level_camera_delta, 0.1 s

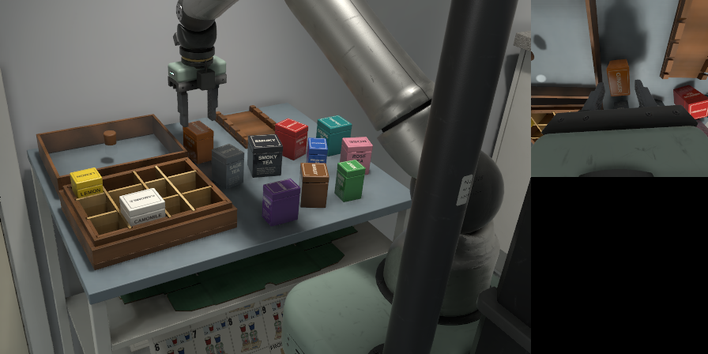R -120 526 1149, 0 100 0, 82 0 57, 55. Base. Camera 620, 2 50 87, 100 -4 0

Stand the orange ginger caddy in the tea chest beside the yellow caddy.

R500509500 B500500500
